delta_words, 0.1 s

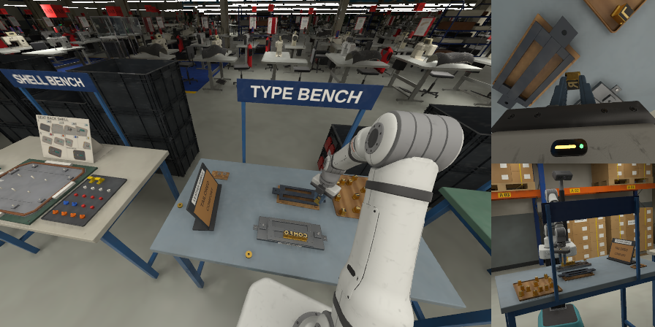R 350 656 474, 1 100 0, 60 0 -80, 19. Base. Head 23 42. Camera 753, 0 67 74, 100 0 0

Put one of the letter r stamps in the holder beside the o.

R left 53 near 36 cw 12 tipleft 1 close 19 B500500500
